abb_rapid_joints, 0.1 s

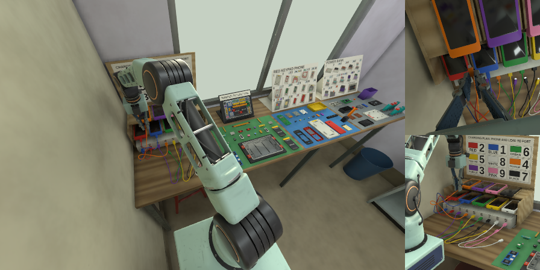R joints -15 52 12 63 -12 62 26, 646 223 151, 7 0 -100, 1 -100 0, 11. Torso joints 372. Base. Camera -5 109 708, 64 -22 -74, -32 -95 0
MoveAbsJ [-14.5,52.0,11.6,62.9,-12.0,62.2,26.2], vmax, fine, tool0;
g_MoveTo 10.9;
Set_torso [372.1];
Set_base [0.0,0.0,0.0];

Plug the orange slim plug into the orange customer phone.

MoveAbsJ [-14.8,53.4,11.3,60.2,-12.1,63.1,26.2], vmax, fine, tool0;
g_MoveTo 0.1;
